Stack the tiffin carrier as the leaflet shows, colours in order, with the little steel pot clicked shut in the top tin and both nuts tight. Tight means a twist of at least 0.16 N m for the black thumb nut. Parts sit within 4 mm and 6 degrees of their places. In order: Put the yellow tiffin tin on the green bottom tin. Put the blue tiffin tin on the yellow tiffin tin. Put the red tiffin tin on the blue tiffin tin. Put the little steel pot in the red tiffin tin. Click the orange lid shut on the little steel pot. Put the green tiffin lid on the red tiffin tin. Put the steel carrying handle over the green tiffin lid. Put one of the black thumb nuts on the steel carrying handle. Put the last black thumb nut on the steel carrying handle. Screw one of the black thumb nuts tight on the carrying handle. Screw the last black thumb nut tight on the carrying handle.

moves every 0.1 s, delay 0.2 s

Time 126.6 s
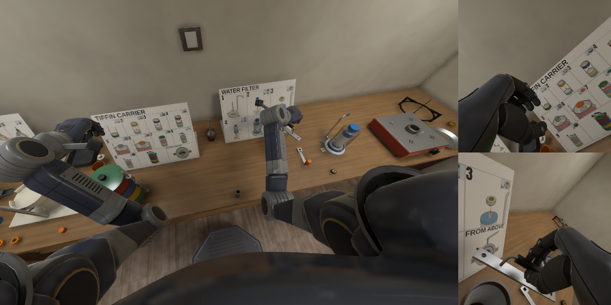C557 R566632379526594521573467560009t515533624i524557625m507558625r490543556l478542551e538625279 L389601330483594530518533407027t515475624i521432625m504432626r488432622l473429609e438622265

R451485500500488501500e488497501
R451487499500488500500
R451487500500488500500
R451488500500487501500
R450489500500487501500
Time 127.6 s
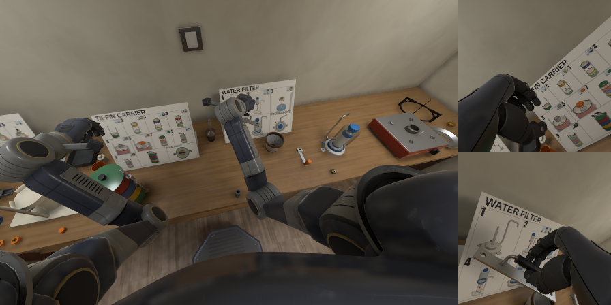C557 R507617380511595531534467588009t515533624i524557625m507558625r490543556l478542551e525620283 L389601330483594530518533407027t515475624i521432625m504432626r488432622l473429609e438622265

R451488500500488500500
R451488500500487501500
R452488500500487501500
R451488500500487501500
R451488500500488501500
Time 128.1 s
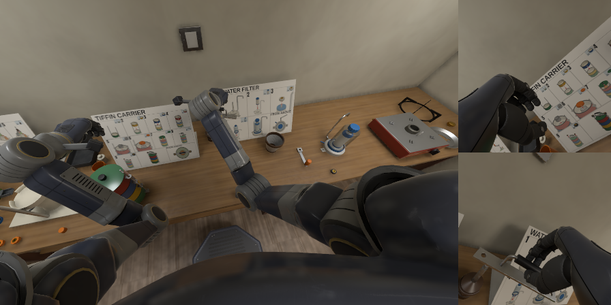C557 R482611381504595532514468594009t515533624i524557625m507558625r490543556l478542551e518615288 L389601329483594530518533407027t515475624i521432625m504432626r488432622l473429609e438622265

R452488500501488501500
R454488500501488501500
R458489500500489501500
R465491499500491500500
R473492499500492500500
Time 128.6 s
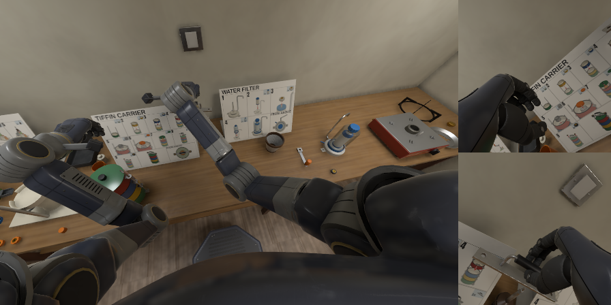C557 R454605382496595532492468594009t515533624i524557625m507558625r490543556l478542551e509606293 L389601329483594530518533407027t515475624i521432625m504432626r488432622l473429609e438622265

R482494500500495501500
R490496499501497501500
R496498499
R500498499500499501500
hold
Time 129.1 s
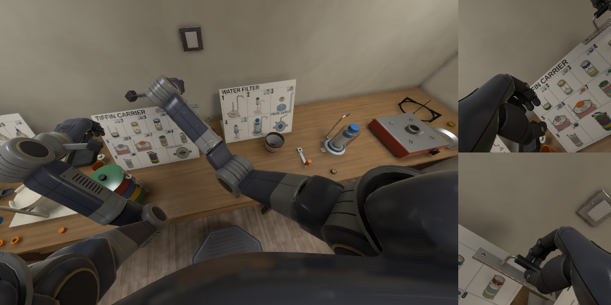C557 R442603382493595532482468593009t515533624i524557625m507558625r490543556l478542551e504600295 L389601329484594530518533407027t515475624i521432625m504432626r488432622l473429609e438622265

hold
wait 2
R502499499
R503499499
hold
hold
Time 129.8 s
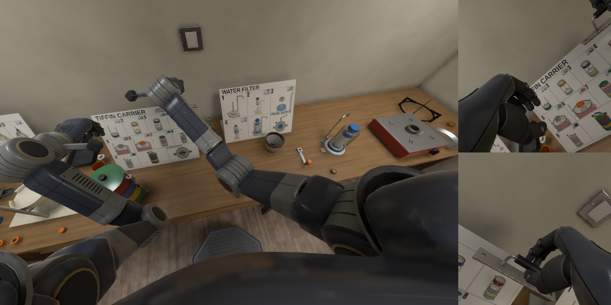C557 R442603382492595531482468593009t515533624i524557625m507558625r490543556l478542551e504600295 L389601329484594530518533407027t515475624i521432625m504432626r488432622l473429609e438622265

R502499499
Rt503519493
B499501500
B495506500
B488514500
B482522500
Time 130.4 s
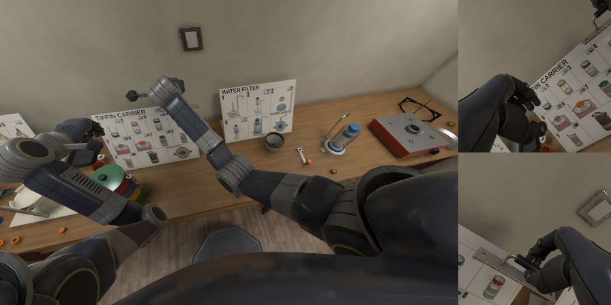C557 R442603382492595531482468593009t516533624i524557625m507557625r490543556l478542551e504600295 L389601329483594530518533407027t515475624i521432625m504432626r488432622l473429609e438622265

B476529501
B470536501
B466541501
B463545500
B461547500
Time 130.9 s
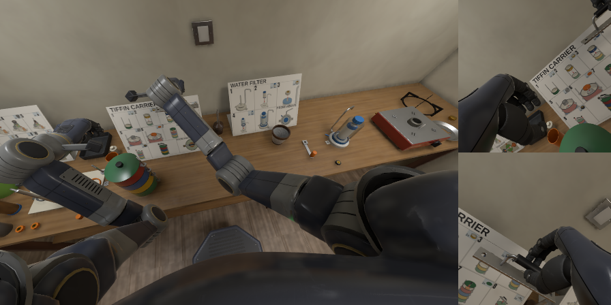C558 R442603381492595531482468593009t516533624i524557625m507557625r490543556l478542551e505600297 L389601329483594530518533407027t515475624i521432625m504432626r488432622l473429609e440622267

B459549501
B458550501
B459550501
B460549501
B462546501
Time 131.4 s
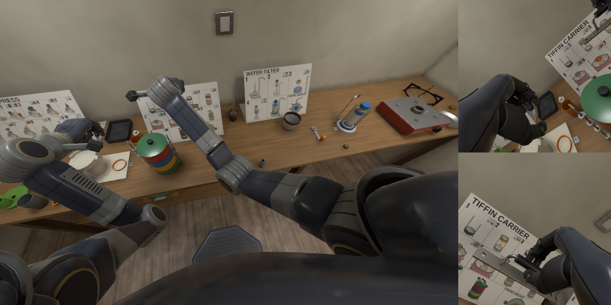C557 R442603382492595531482468593009t516533624i524557625m507557625r490543556l478542551e506600298 L389601329483594530518533407027t515475624i521432625m504432626r488432622l473429609e440622268

B466541501
B470536501
B475530500
B481523500
B487516500
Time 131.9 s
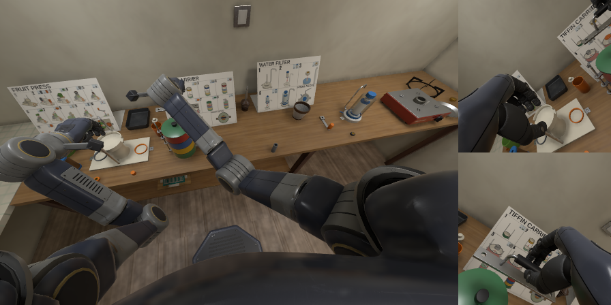C557 R443603382492595532482468593009t516533624i524557625m507557625r490543556l478542551e506600298 L389601330484594530518533407027t515475624i521432625m504432626r488432622l473429609e440622268

B493509500
hold
hold
hold
hold
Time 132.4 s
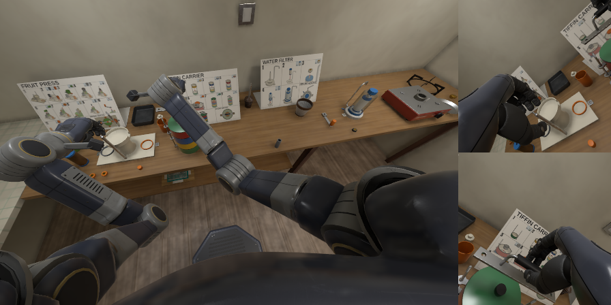C557 R443603382492595531482468593009t516533624i524557625m507557625r490543556l478542551e505600296 L389601330484594530518533407027t515475624i521432625m504432626r488432622l473429609e439622266

hold
hold
hold
hold
hold
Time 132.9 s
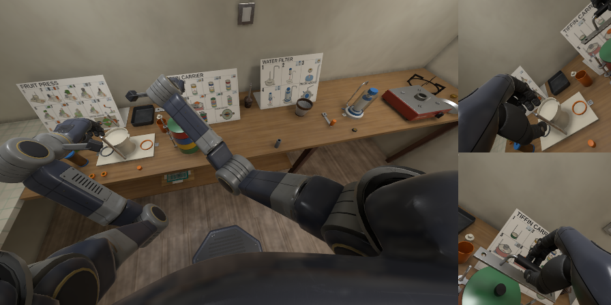C557 R442603382492595531482468593009t516533624i524557625m507557625r490543556l478542551e504600295 L389601329484594530518533407027t515475624i521432625m504432626r488432622l473429609e438622265

R498504498500500499500
R495509496500499498500
R496513496500499498500
R498515498
R500513499500500499500
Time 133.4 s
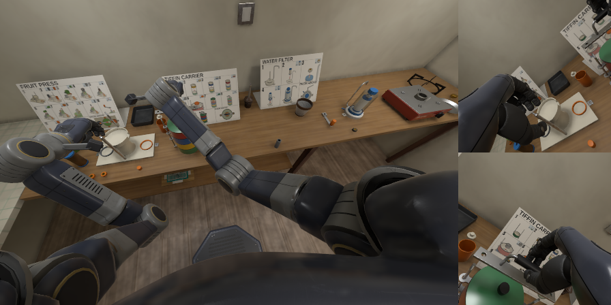C557 R441606381494595531481468593009t516533624i524557625m507557625r490543556l478542551e504600295 L389601329484594530518533407027t515475624i521432625m504432626r488432622l473429609e438622265

R502508499
R502503499
hold
hold
hold
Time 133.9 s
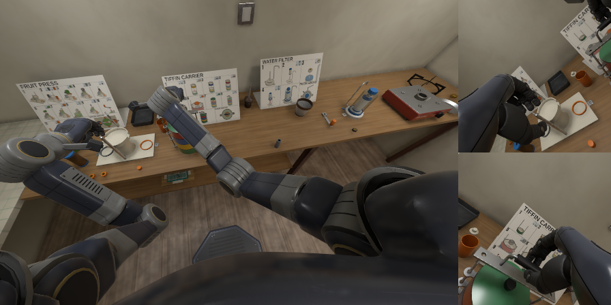C557 R440611381495595531480469593009t516533624i524557625m507557625r490543556l478542551e504601294 L389601329484594530518533407027t515475624i521432625m504432626r488432622l473429609e438622265

hold
R501501499
R501504499501500501500
R501505499
R501503499
R502503499
R502504499
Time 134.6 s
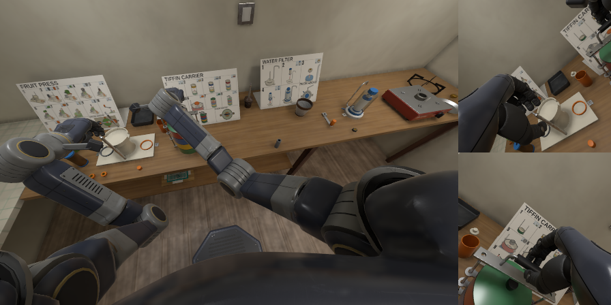C557 R440613381494595532480468593009t516533624i524557625m507557625r490543556l478542551e505602293 L389601329484594530518533407027t515475624i521432625m504432626r488432622l473429609e438622265

hold
hold
hold
R501503498500499499500
R501507498
R501507499
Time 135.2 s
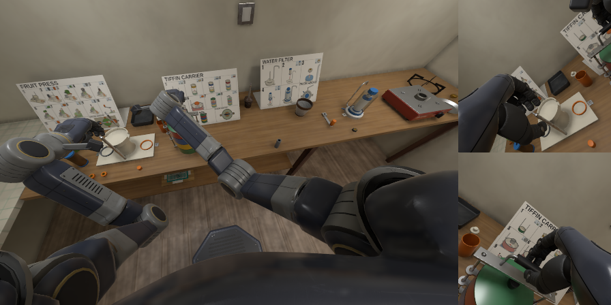C557 R440614381494595532480468593009t516533624i524557625m507557625r490543556l478542551e505603293 L389601329484594530518533407027t515475624i521432625m504432626r488432622l473429609e438622265

R501505499t501514496i498492497m499493497
R502503499t500505499i499497499m500497499
Rt500499500i500501500m500501500
Rt500498500i500502500m500502500
Rt500497500i500503500m500503500
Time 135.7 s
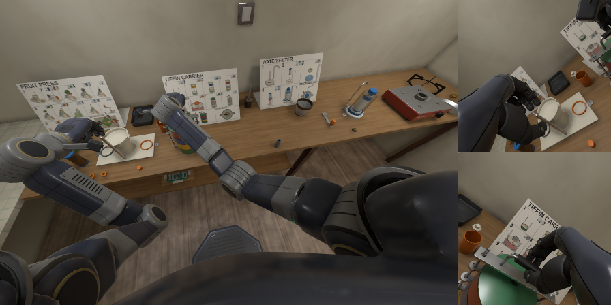C557 R440618381495595532479468592010t516532624i524557625m506558625r490543556l478542551e506604293 L389601329484594530518533407027t515475624i521432625m504432626r488432622l473429609e438622265

Rt500497500i500504500m500504500 L501499499
Rt500492500i500511500m500511500r500498504l500498504
Rt500494500r500499503l500499503
Rr500498506l501498505
Rr500499504l500500503
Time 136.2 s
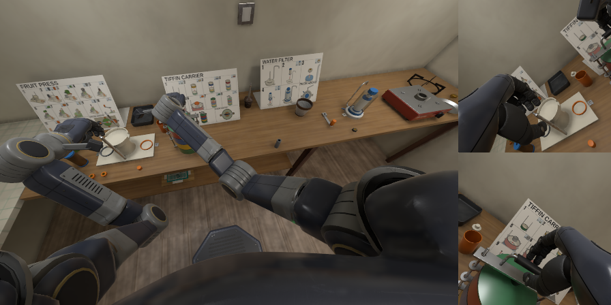C557 R440618381495595532479468592022t516527624i524564626m507564625r490543557l478541552e506604293 L389601329484594530518533407027t515475624i521432625m504432626r488432622l473429609e438622265

R501498499r500500504l500500503
R501491499r500500502l500500502
R502483499501500500500t500496500i500503500m500503500r500500502
R508477498t500494500i500506500m500506500r500500502l500500501
R516475497r500500502l501500501
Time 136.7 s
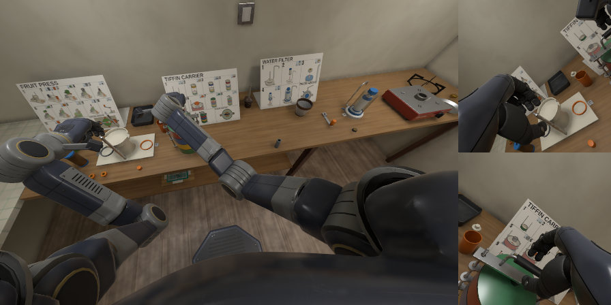C557 R440615381495595532479468592033t515523624i524571626m506571625r490541564l478540558e506603293 L389601329484594530518533407027t515475624i521432625m504432626r488432622l473429609e438622265

R531483495500500499500r500499501
R544492494r500499501
R551496494500500499500l500499501
R552497493
R551497493500501498500
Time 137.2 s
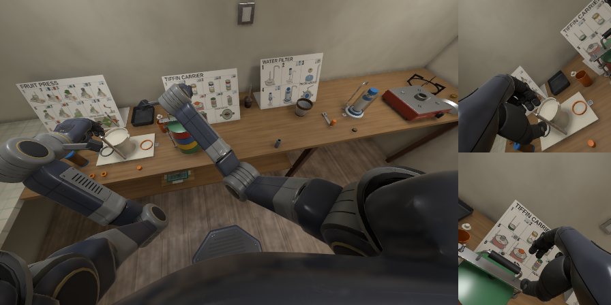C557 R453607379496594533479467592044t515517624i524576626m507577626r490540566l479540559e510608292 L389601329484594530518533407027t515475624i521432625m504432626r488432622l473429609e438622265

R550497493
R550497493
R550497494500500499500
R551497494500500498500
R551497493
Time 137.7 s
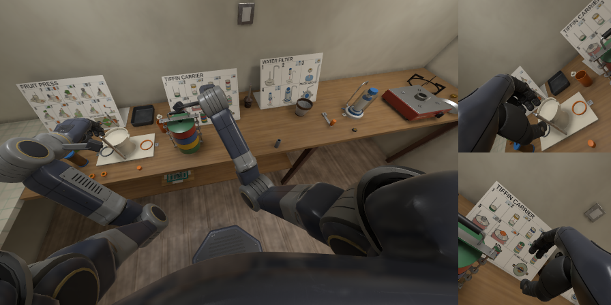C557 R480605376498594533479467592045t515517624i524576626m507577626r490540566l479539560e522617287 L389601329484594530518533407027t515475624i521432625m504432626r488432622l473429609e438622265

R550496493500501499500
R550496493
R549497493500501499500
R549497493500500498500
R550497493
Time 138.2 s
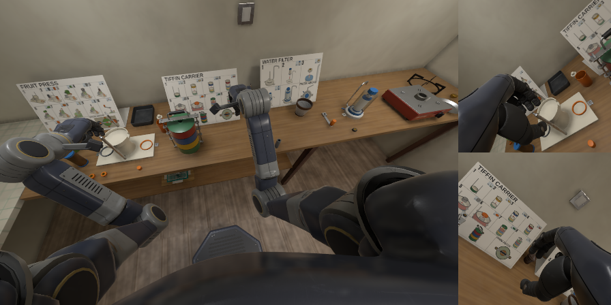C557 R508603372500594534479467592045t515517624i524576626m507577626r490540566l479539560e532622283 L389601329484594530518533407027t515475624i521432625m504432626r488432622l473429609e438622265

R550497493500501499500
R550497493500501499500
R549496493500500499500
R546496494500500499500
R542497495500501499500
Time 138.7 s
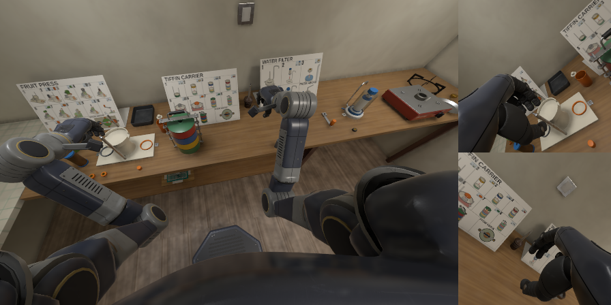C557 R536602369502594534479467592045t515517624i524576626m507577626r490540566l479539560e539624282 L389601330483594530518533407027t515475624i521432625m504432626r488432622l473429609e438622265

R535497495500501499500
R527498495
R519499496
R512498498
R506499499500500499500
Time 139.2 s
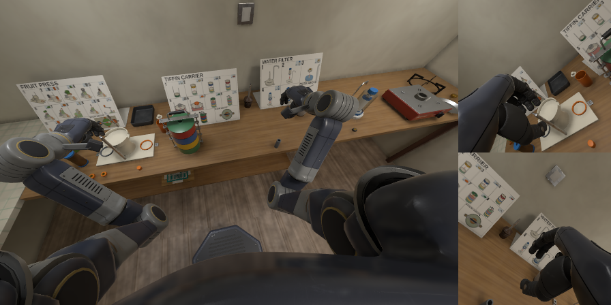C557 R558601366504594534479467592045t515517624i524576626m507577626r490540566l479539560e544623285 L389601330483594530518533407027t515475624i521432625m504432626r488432622l473429609e438622265

hold
hold
hold
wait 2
R498499498
hold
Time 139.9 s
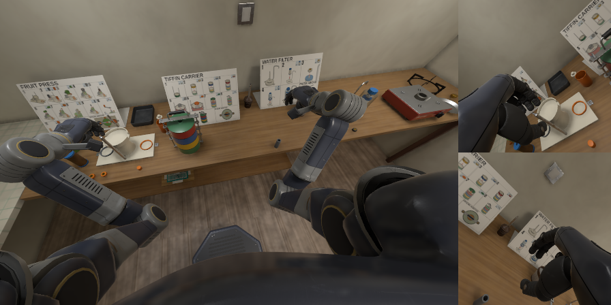C557 R560600366505594534478468592045t515517624i524576626m507577626r490540566l479539560e545623286 L389601330483594530518533407027t515475624i521432625m504432626r488432622l473429609e438622265

hold
hold
B500499500
B500495500
R501500499 B500489500
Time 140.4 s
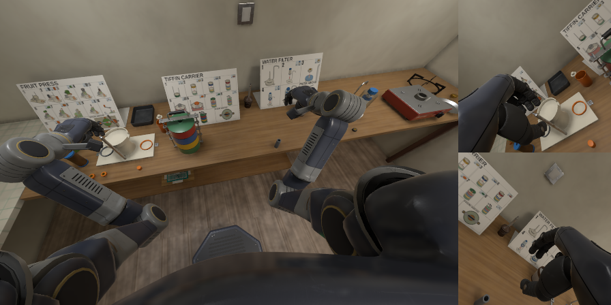C557 R559600365505594534478468592045t515517624i524576626m507577626r490540566l479539560e545623286 L389601330483594530518533407027t515475624i521432625m504432626r488432622l473429609e438622265

B500483500
B500478500
B500473500
B500468500
B500463500
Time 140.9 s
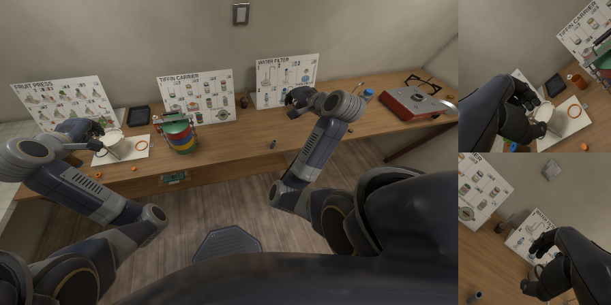C557 R560600365505594534478468592045t515517624i524576626m507577626r490540566l479539560e545623286 L389601330484594530518533407027t515475624i521432625m504432626r488432622l473429609e438622266

B500458500
B500454500
B499450501
B499446501
B500442500
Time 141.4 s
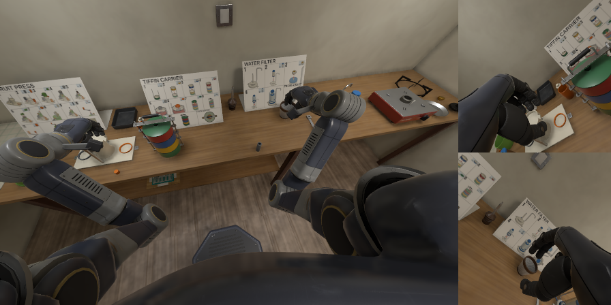C557 R560600365505594534478468592045t515517624i524576626m507577626r490540566l479539560e543623285 L389601330484594530518533407027t515475624i521432625m504432626r488432622l473429609e435622265

B500439500
B500437500
B500435500
B500433500
B500432500
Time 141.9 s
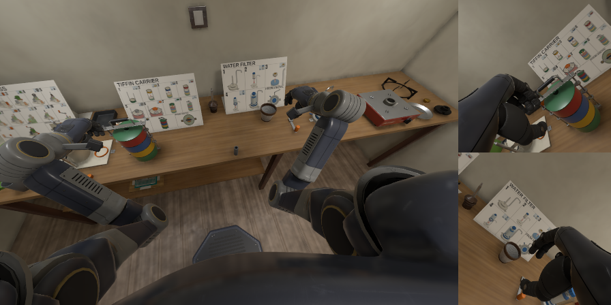C557 R560601365505594534478468592045t515517624i524576626m507577626r490540566l479539560e541623285 L389601330483594530518533407027t515475624i521432625m504432626r488432622l473429609e434622265

B500431500
B499430500
B499430500
B500430501
B500431501
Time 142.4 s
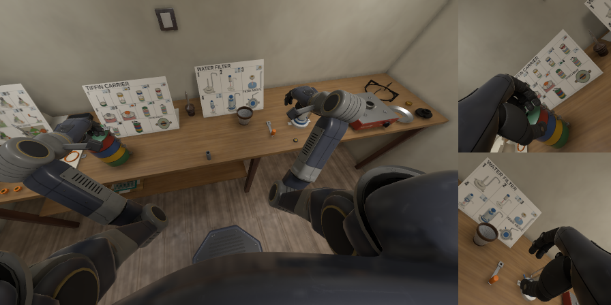C557 R560601365505594534478468592045t515517624i524576626m507577626r490540566l479539560e541623285 L389601329483594530518533407027t515475624i521432625m504432626r488432622l473429609e434622265

B500432500
B500434500
B500437500
B499439500
B500442500
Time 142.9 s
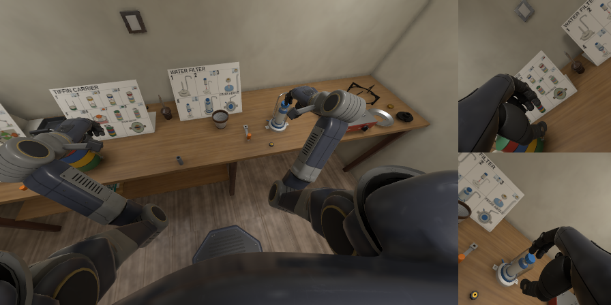C557 R559601365504594534478468592045t515517624i524576626m507577626r490540566l479539560e541623285 L388601329483594530518533407027t515475624i521432625m504432626r488432622l473429609e434622265

B500445500
B500449500
B500453500
B500457500
B500462501
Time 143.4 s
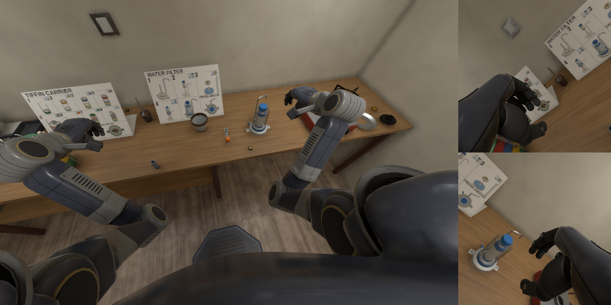C557 R559601365504594534478468592045t515517624i524576626m507577626r490540566l479539560e542623285 L388601329483594530518533407027t515475624i521432625m504432626r488432622l473429609e434622265

B500467501
B500472500
B500477500
B500482500
B499488500
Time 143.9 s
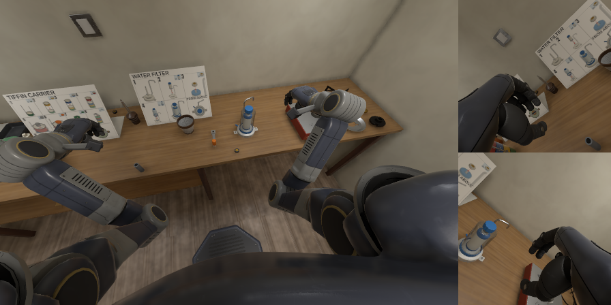C557 R559601365504594534478468592045t515517624i524576626m507577626r490540566l479539560e543623285 L388601329483594530518533407027t515475624i521432625m504432626r488432622l473429609e436622265

B499494500
hold
hold
hold
hold
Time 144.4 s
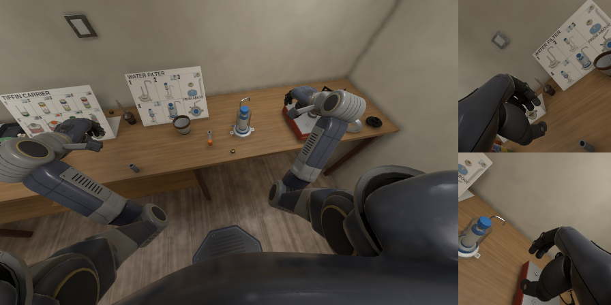C557 R559600365505594534478467592045t515517624i524576626m507577626r490540566l479539560e545623286 L388601330483594530518533407027t515475624i521432625m504432626r488432622l473429609e438622266

hold
hold
hold
hold
hold
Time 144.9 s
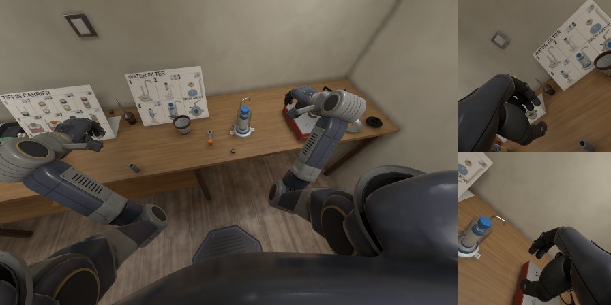C557 R560601365505594534478468592045t515517624i524576626m507577626r490540566l479539560e545623286 L389601330483594530518533407027t515475624i521432625m504432626r488432622l473429609e437622265

Lt500503501i500495501m500498500
Lt499514502i501484502m500489501r500509495l501504499
Lt499526501i502471501m501476502r501526476l504520490
Lt500531498i502471498m502468500r502526460l507531472
Lt501524496m502473498r501515456l505524457
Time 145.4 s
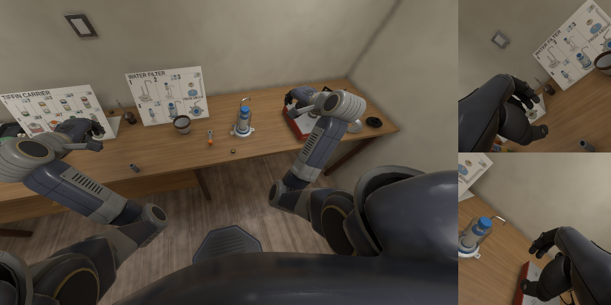C557 R560601365505594534478468592045t515517624i524576626m507577626r490540566l479539560e545623286 L389601330483594530518533407046t515483626i522421627m504425626r488439618l474433609e438622265

Lt501513497i501491497r500503474l501509463
Lr501500490l500500481
Li500498500r501500498
Li500499500r501500498l500500498
Lr500499496
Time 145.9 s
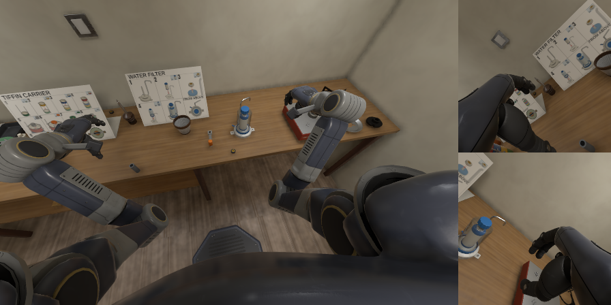C557 R560601365505594534478468592045t515517624i524576626m507577626r490540566l479539560e545623286 L389601330483594530518533407096t515512623i524395624m506394625r490461570l479461561e438622265

Ll500500499
hold
L502500500t500489502i500503500m500506500
L508504502500500499500t500483502i500509500m500512500
L517508504499500498500t499485501m500512500
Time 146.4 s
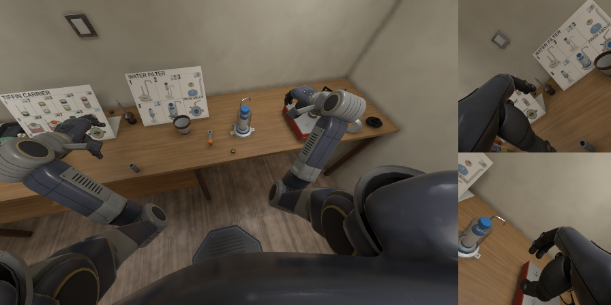C557 R560601365505594534478468592045t515517624i524576626m507577626r490540566l479539560e545623286 L389601330483594530518533407096t515512623i523399626m506394625r490460566l479461560e438622265

L527512507498501498500t499489500i501505498m500512500
L535516510498501498500t500490500i501507499m500512500
L539519512498501497500t500488500i500510500m500512500
L542521513498501496500t500495500i500512500m500512500
L543522514497501496500t500497500i500506500m500505500
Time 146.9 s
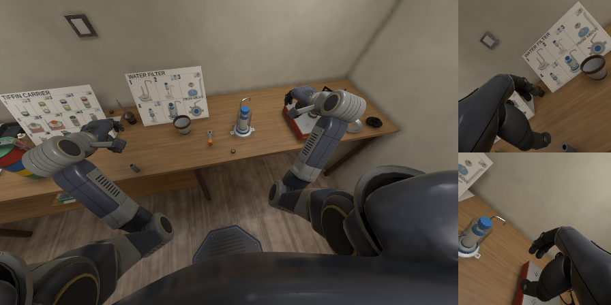C557 R560601365505594534478468592045t515517624i524576626m507577626r490540566l479539560e545623286 L405609335488596527518529406058t515488625i524414626m506416625r490460566l479461560e444626257

L543521514497501496500t500498500i500505500m500504500
L542521513498501496500i500503500m500502500
L542522513498501496500t500496500i500503500m500503500
L542521513498501496500t500500499m500501500
L543521513498501496500t500499500
